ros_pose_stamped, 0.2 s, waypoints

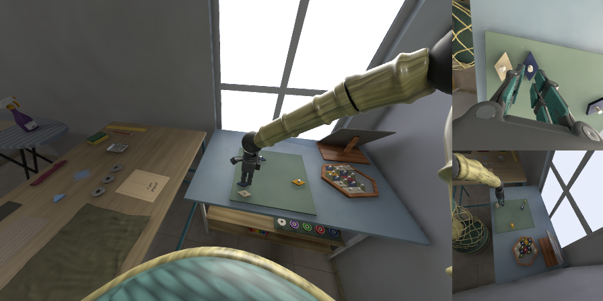R 591 154 64, 0 0 -100, 99 16 0, 23. Camera 125 37 670, 67 33 -67, 45 -89 0
pose: {position: {x: 0.5907, y: 0.1537, z: 0.0638}, orientation: {x: -0.648, y: -0.762, z: -0.001, w: 0.002}}
gripper: {position: 0.0228}

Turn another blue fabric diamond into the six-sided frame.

pose: {position: {x: 0.5913, y: 0.1529, z: 0.0544}, orientation: {x: -0.648, y: -0.762, z: -0.001, w: 0.002}}
